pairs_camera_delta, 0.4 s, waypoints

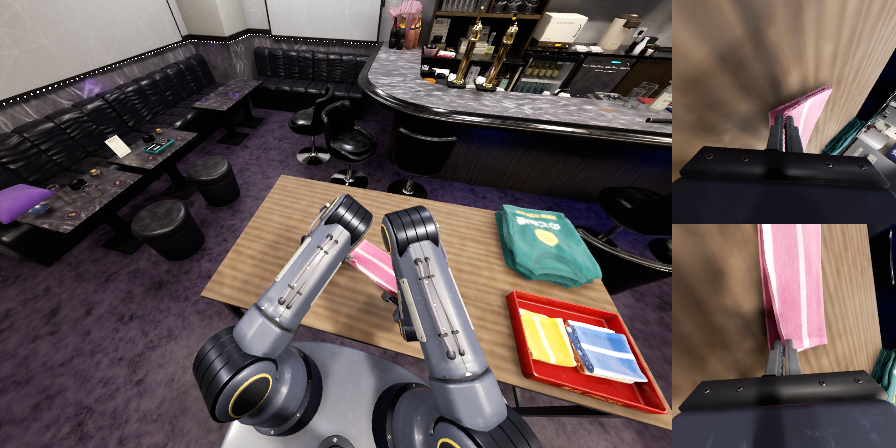R 249 266 818, 17 -4 98, 49 -86 -12, 3. L 58 141 923, 65 28 70, 50 -86 -11, 3. Base. Camera 822, 0 -65 -76

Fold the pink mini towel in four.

R: position x=-2 y=+2 z=-2 rotation rx=+0.1 ry=+0.0 rz=+0.0 grip=-3 | L: position x=+1 y=+1 z=-1 rotation rx=+0.1 ry=+0.1 rz=-0.1 grip=-2
